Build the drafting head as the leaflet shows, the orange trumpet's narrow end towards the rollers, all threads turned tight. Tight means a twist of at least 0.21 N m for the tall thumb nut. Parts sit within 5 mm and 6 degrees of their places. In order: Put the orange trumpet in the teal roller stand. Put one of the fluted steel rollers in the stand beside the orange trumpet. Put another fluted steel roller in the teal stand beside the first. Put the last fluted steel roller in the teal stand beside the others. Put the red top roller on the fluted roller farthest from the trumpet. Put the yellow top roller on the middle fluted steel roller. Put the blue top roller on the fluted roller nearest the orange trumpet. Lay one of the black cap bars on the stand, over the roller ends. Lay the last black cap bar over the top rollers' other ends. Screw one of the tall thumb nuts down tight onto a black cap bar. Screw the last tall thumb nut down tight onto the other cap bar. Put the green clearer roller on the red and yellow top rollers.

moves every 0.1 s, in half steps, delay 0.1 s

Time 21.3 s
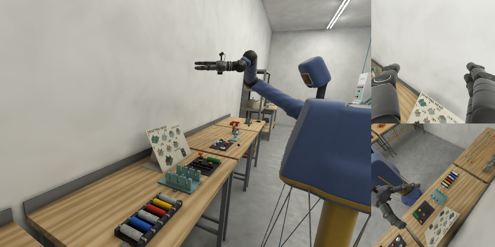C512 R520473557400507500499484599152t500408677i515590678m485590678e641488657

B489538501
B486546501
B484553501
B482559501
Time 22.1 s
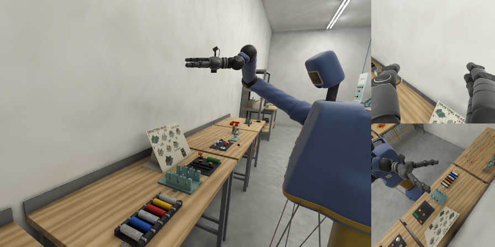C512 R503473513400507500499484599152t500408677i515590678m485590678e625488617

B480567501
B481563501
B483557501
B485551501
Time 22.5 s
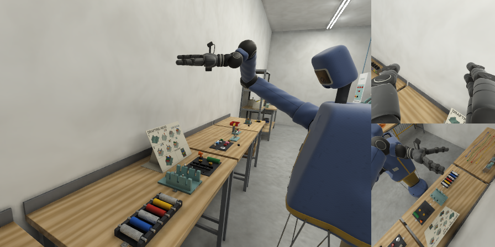C512 R492473486400507500499484599152t500408677i515590678m485590678e614488591

B487544500
B489536500
B492526500
B495516501
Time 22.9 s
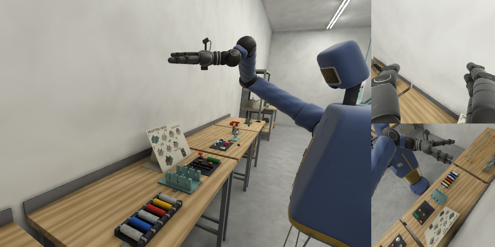C512 R486474469400507500499484599152t500408677i515590678m485590678e607488573

hold
hold
hold
hold
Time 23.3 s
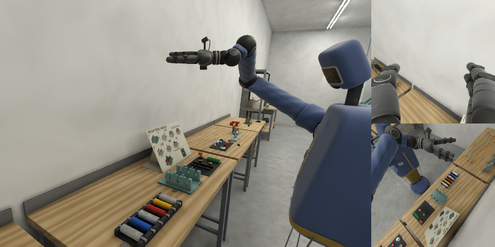C512 R485473467400507500498484599152t500408677i515590678m485590678e605488569

hold
hold
hold
hold
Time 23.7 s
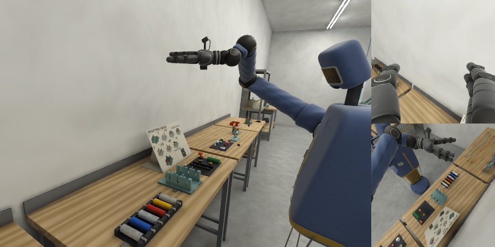C512 R485473467400507499498484599152t500408677i515590678m485590678e605488568

R510514514490502498500t500501500i500499500m500499500
R517534532477502494500t500510500i500490500m500490500
R524554553464504489500t500512500i500488500m500488500
R529564567450508484500t500511499i500489499m500489499e540550550
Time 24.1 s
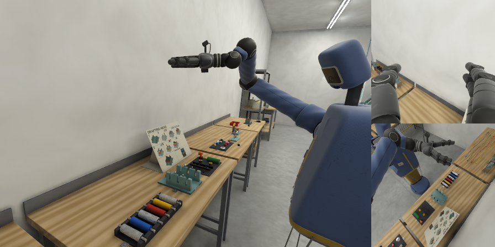C512 R487478472400510500499495600148t500414677i515584679m485584679e607491571

R532574576436514479500t500508499i500490499m500490499e567524554
R535578576429518479500t500507500i500489500m500489500e576514551
R536576574425522479500t500506500i500488500m500488500e585504550
R534574573423524477500t500506500i500488500m500488500e570516542
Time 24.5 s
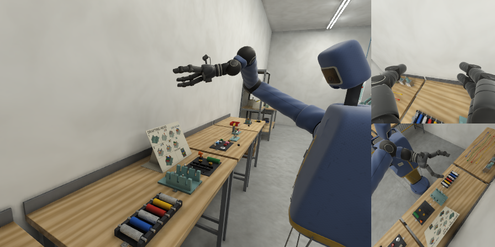C512 R494495488403524502511540591122t500425677i515570678m485570678e618497582

R530566572424528476500t500507500i500488500m500488500e572500534
R528568568424532476500t500508500i500488500m500488500e564502528
R527560563426536477500t500508500i500488500m500488500e557498520
R526562560428538476500t500509500i500488500m500488500e555494516
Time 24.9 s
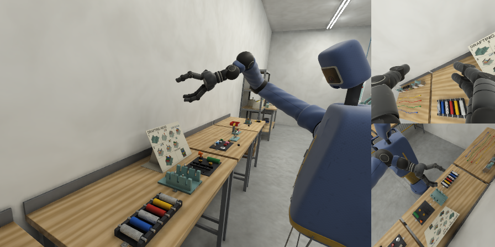C512 R500510504409541503536577552100t500434677i515556678m485556678e633497589

R525558559432542479500t500509500i500489500m500489500e552486512
R525554559433546480500t500510500i500495500m500495500e549484510
R524556556433550480500t500510500i500496500m500496500e541486507
R526554557436552479500t500510500e541482504
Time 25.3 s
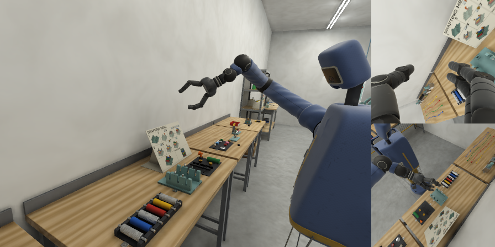C512 R505523517418556506556583496078t500445677i515545678m485545678e643494592

R524554556439554479500t500502500i500497500m500497500e528492505
R524552556441558480500t500510499i500490499m500490499e529484501
R522556555444562482500t500501500i500499500m500499500e520488499
R522554555447564482500t500510499i500495499m500495499e522476493
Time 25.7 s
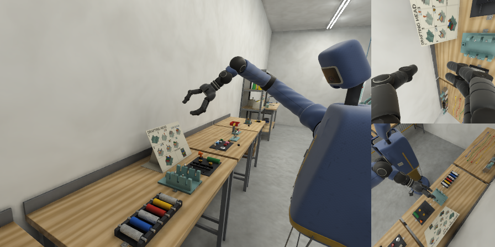C512 R510535530430571508554560441064t500454676i515540678m485540678e650491592

R521552554451566483500t500501500i500505500m500505500e516474492
R522552555453568484500e516466487
R524552553457570484500t500497501e513462485
R524552556460572484500e504472488
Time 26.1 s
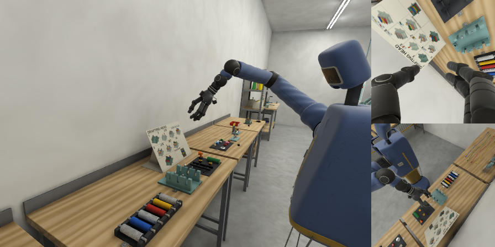C512 R515549544445583511515523404064t500456676i515543678m485543678e654483589

R522554555463574486500t500499500e495478487
R521558557464576485500e493474483
R523556558469578485500e488474482
R525556559473580486500e482474480
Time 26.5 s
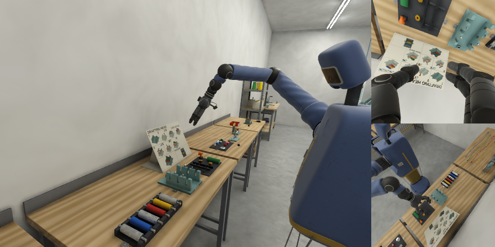C512 R519560555460591513471501404066t500455677i515543678m485543678e654479587

R525558559476580488500e475490487
R526560560481580489500e471494489
R526564564484582488500e465500490
R526566567488582489500e461514497
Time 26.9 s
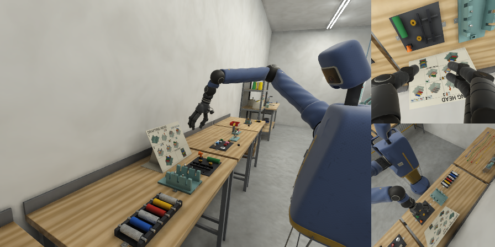C512 R525575570479596516418492443066t500455676i515543678m485543678e648475583

R528570568492584490500e456512493
R530572572495584489500e453514494
R532576576500584490500e454530502
R534582580503580492500e456554513
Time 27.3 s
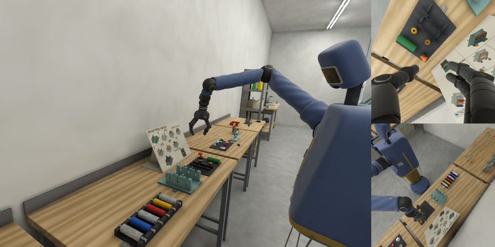C512 R531588584495598518400496493066t500455676i515543678m485543678e641476582

R530586575506570492500e461560517
R527582563506558495500e460560516
R518572540508544496500e465552512
R509558519507528497500e470542508
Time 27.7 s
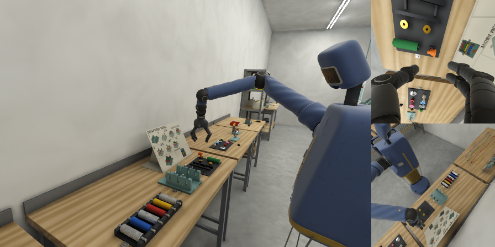C512 R537606599509598520408501540066t500455676i515543678m485543678e633487585

R502532504
hold
R501496496502500501500
hold
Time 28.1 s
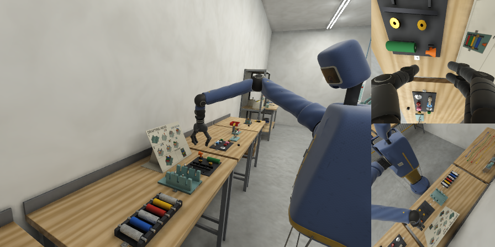C512 R537613601512597521412500548066t500455676i515543678m485543678e630492586

hold
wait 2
R499496494
R500494493
hold
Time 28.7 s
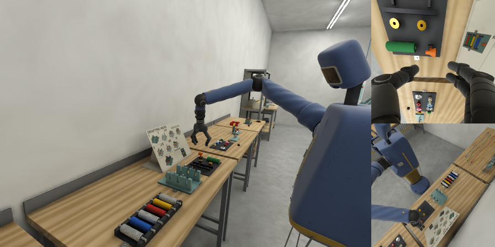C512 R537613601512597521412500548066t500455676i515543678m485543678e630492586

R501494496
hold
hold
R500512493t500506500i500495500m500495500
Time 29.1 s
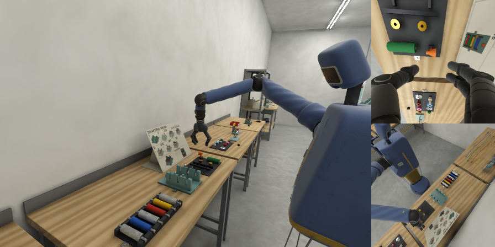C512 R537612600512597521412500548066t500455676i515543678m485543678e630492585

R502530487t500501500i500500501m500500501
R502544484t500508499i500494500m500494500
R502550484t500503500i500497500m500497500
R502552487t500505500i500495500m500495500e485534507
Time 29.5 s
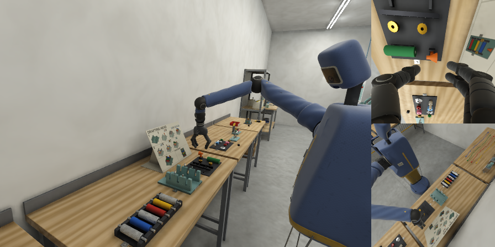C512 R537621598512597521412500548056t500461676i515539678m485539678e628497587

R502552490500502500500t500504500i500495500m500495500e487532505
R502544494i500495500m500495500e487530505
R502534497500500500500t500508499i500494499m500494499
R501516498t500517496i500487497m500487497
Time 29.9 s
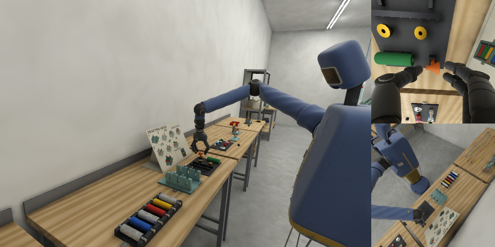C512 R538630597512597521413500549048t500464676i515535678m485535678e626501587

Rt500503500i500497500m500497500
Rt500495501i500503501m500503501
Rt500491502
Rm500504501
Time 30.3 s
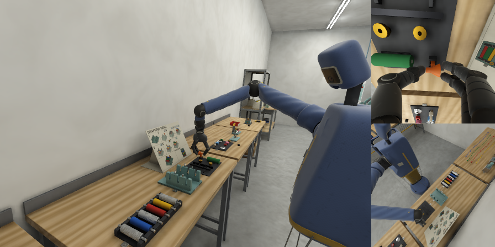C512 R538631597512597521413500548040t500468676i515531678m485531678e626502588

Rt500509500i500491500m500491500
Rt500512500i500488500m500488500
Rt500512500i500488500m500488500
Rt500501500i500489500m500489500
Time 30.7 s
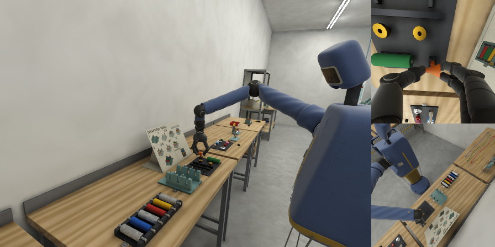C512 R538631597512597521413500548029t500473677i515525678m485525678e626502588

Rt500503498i500500499m500499499
Rt500508497i500497498m500497498
Rt500515495i500496497m500496497
Rt500513496m500493497
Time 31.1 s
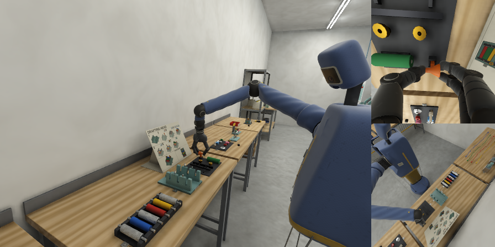C512 R538632597512597521413500548028t500473676i515524678m485524678e626502588

Rt500513496i500492497m500491497
Rt500512496
hold
Ri500492498
hold
R500484497
R500466497
R501438496
R499414494e511458488
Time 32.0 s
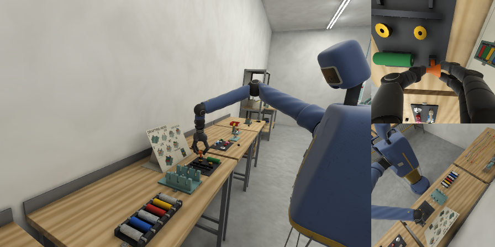C512 R538629597512597521413500548027t500474676i515524678m485524678e627501588

R487400481e498442474
R469400454500500500500e471424450
R449420427e452438444
R432454406502500501500e432468447
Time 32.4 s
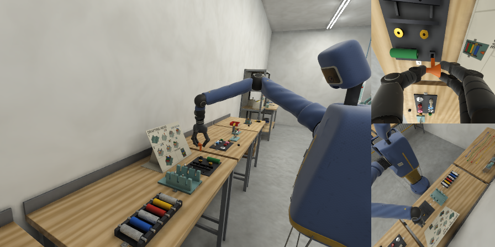C512 R534608591511597521412500548027t500474676i515524678m485524678e624484579

R423486394e419498452
R422498391e415502447
R422498389e411484428
R424496390500498503500e415482423
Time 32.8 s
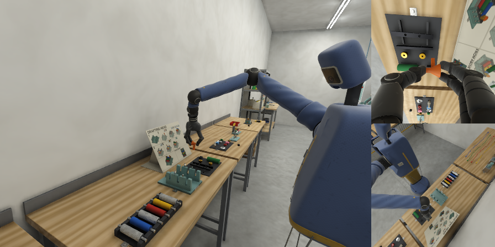C512 R520605573511597522412499548027t500474676i515524678m485524678e612483570

R420494387e416496428
R422496389e418514435
R421498390500500503500e419516431
R421500393e421520427
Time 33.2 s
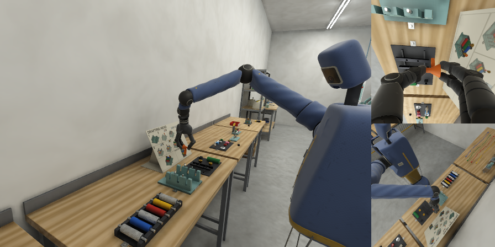C512 R504605550510597522412498548027t500474676i515524678m485524678e595480554

R421498390e420522422
R422506391500498503500e422528420
R432528403e427540429
R450558425
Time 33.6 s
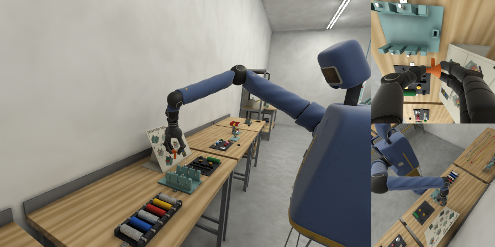C512 R486606525509597523412497547027t500474676i515524678m485524678e576485534

R471574455
R487570481
R498548496
R503520500
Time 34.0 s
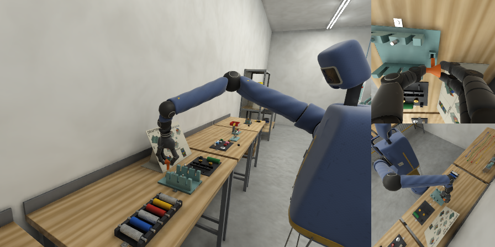C512 R480619517509597523412497547027t500474676i515524678m485524678e569494531

hold
hold
hold
hold
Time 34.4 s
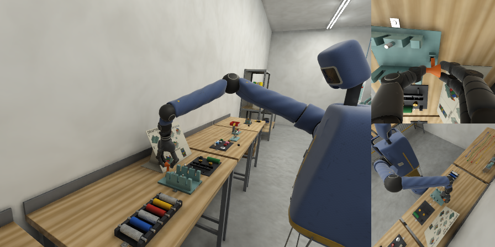C512 R480622517508597523412496547027t500474676i515524678m485524678e569496532

hold
R501498498
R501498498
R501498498
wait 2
R502498497502500501500
R505500496503500502500
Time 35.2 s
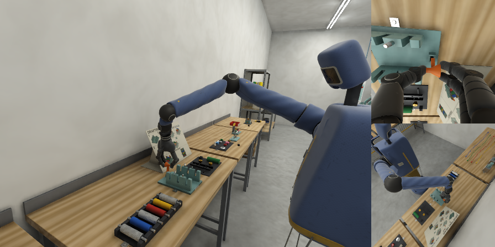C512 R480622517508597522412497547027t500474676i515524678m485524678e569496532

R505504496
R502506497e495504494
R501508498
R500508497
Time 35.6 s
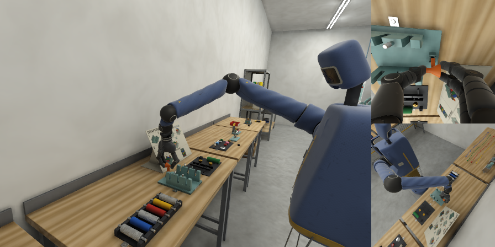C512 R481624517507597524412495547027t500474676i515524678m485524678e569496532

R501508498
R502508497
R502508497
R501508496
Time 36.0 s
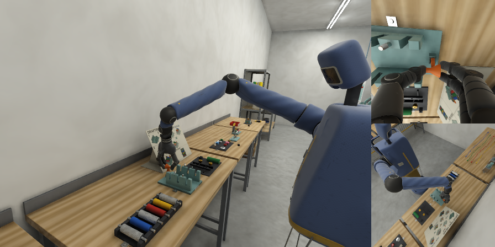C512 R481625517507597524412495547027t500474676i515524678m485524678e569497532

R500506497
R500508497
R500508497
R501508498
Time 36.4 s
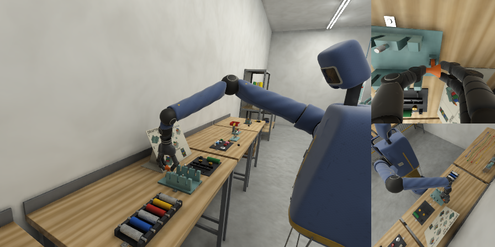C512 R481628517507597524412495547027t500474676i515524678m485524678e568498532

R501508498
R501508496
R501506496
hold
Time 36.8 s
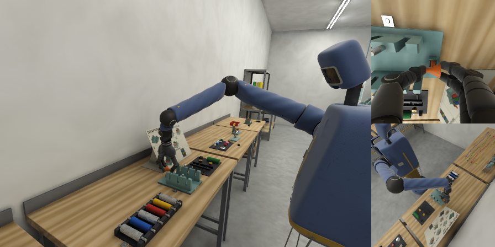C512 R481630517507597524412495547027t500474676i515524678m485524678e568500533

hold
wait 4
R501498496
hold
hold
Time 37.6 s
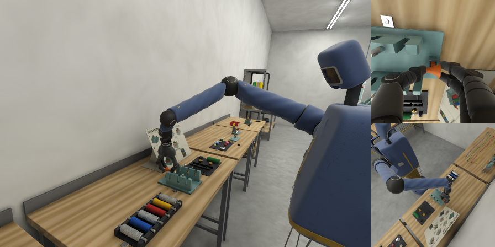C512 R481630517507597524412495547027t500474676i515524678m485524678e568500533

R501496496t500506499i500496499m500496499
Rt500499500i500499500m500499500
R500494497t500498500i500501500m500501500
Rt500497500i500503500m500503500
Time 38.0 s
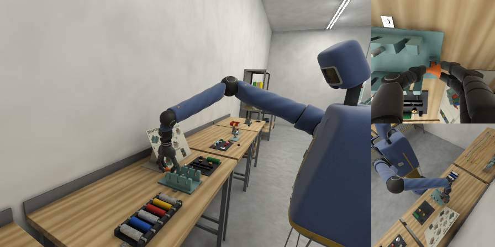C512 R481630517507597524412495547028t500474677i515524678m485524678e568500533

R501494498t500497500i500504500m500504500
R502492497t500493500i500508500m500509500
R502474497t500485500i500516500m500516500
R501452496500496500500t500478500i500522500m500522500
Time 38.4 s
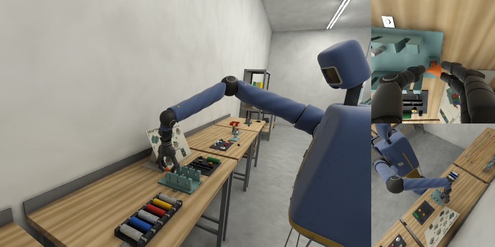C512 R481629517507597524412495547037t500469677i515529678m485529678e568500533

R501428488494482498500t500474500i500526500m500526500e516456494
R503414478488464496500t500473500i500528500m500528500e526442498
R505424462483444496500t500474500i500528500m500528500e531444505
R505446447481432496500t500472499i500526499m500528499
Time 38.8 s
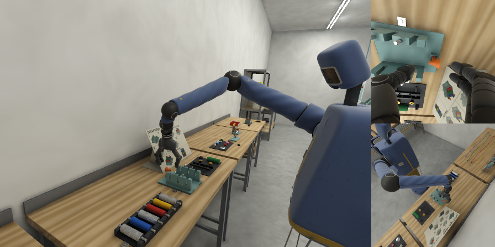C512 R481617515505598521406498535093t500441677i515556679m485557679e572490533

R505472440480426498500t500480500i500518500m500517500
R505486437480424501500i500513499m500512499e521486519
R507496439480424503500t500496500e521488519
R507498441481424506500t500498500e519492521
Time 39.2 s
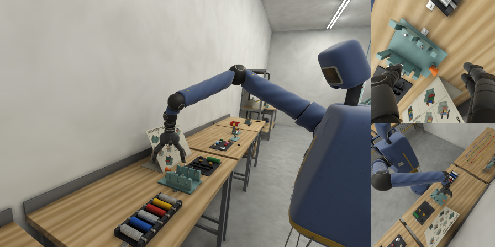C512 R482609501498600507403500477149t500413677i515585678m485584678e580481536

R506500446483424507500e519498525
R504502446483424510500m500501500e517500524
R505502447485424514500e519500525
R505502447486424517500e519502525
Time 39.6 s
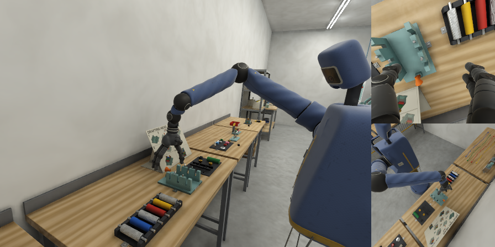C512 R484609491493600495425492435152t500412677i515586678m485586678e583480540

R506502446488424521500e517504524
R505502447489426522500e515504523
R504502446490428525500e514506522
R505502445492428526500e511508520
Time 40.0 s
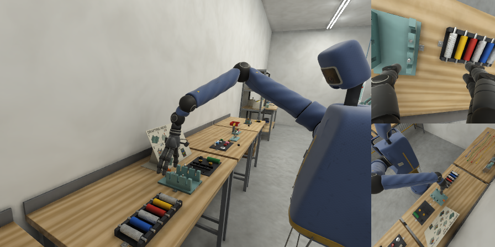C512 R485610481487597481471478407152t500412677i515586678m485587678e587478543

R506502443492428529500e509510519
R505502445493428531500e507510517
R506508443495430535500e503514517
R505518440496432537500e497520515
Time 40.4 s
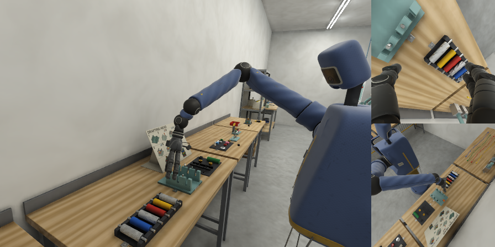C512 R486611469481593467527473408152t500412677i515586678m485587678e589478546

R507536441497432539500e488532514
R504552449498436540500e484544516
R504558466499450533500e481550516
R503556485500466524500e486560527
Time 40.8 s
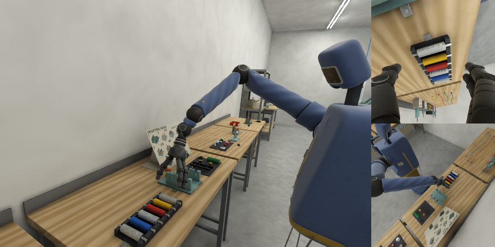C512 R487617458476586455573485433152t500412677i515586678m485587678e587483548

R501536496500482514500
hold
hold
hold
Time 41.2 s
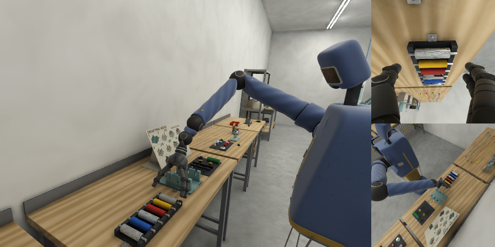C512 R487625456474583450584494446152t500412677i515586678m485587678e585490551

R500514497
R498528499
R498542499
R498544499e483552510
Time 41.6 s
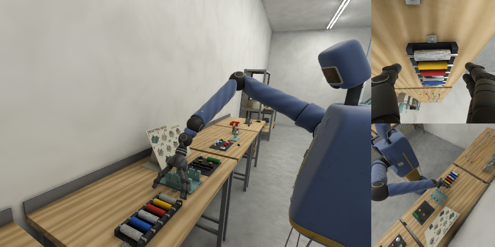C512 R487628456474583450584494446152t500412677i515586678m485587678e584492551

R500540497e489556519
R500530497e493552520
R501514496500500500500
hold
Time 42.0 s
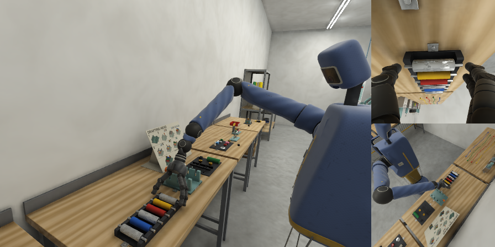C512 R486636456474583450584494446152t500412677i515586678m485587678e582502554

R500498497
hold
hold
hold
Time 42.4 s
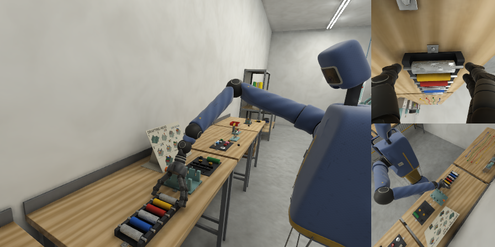C512 R486637456474583450584494446152t500412677i515586678m485587678e582503554

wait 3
R500498497503500500500t500508499i500492500m500491500
R500498497504500498500t500512499i500488500m500487500
R500498497504500498500t500511500i500488500m500488500
R500498497504500498500t500508500i500501500m500495500
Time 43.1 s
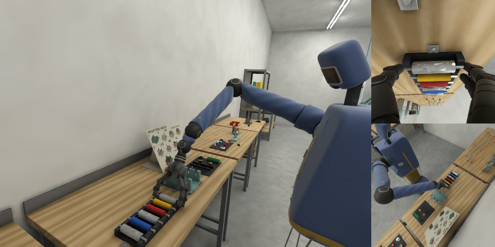C512 R486637456475584452584494446135t500420676i515579678m485576678e581502553

R501498498505500496500t500496501i500498501
R501496498505500496500t500503502i500491502m500495501
Rt500511504i500483503m500488502
Rt500521504i500480503m500484502
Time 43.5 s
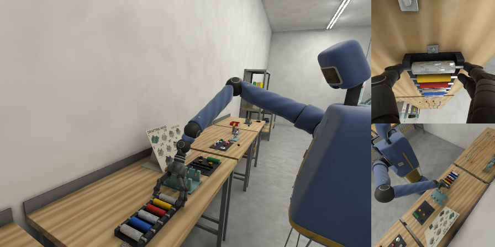C512 R486637456476586454584494446133t500420677i515578678m485572678e580500551

hold
Rt500522502i500478502m500489500
Rt500520501i500477502m500507500
Ri500476502m500505500
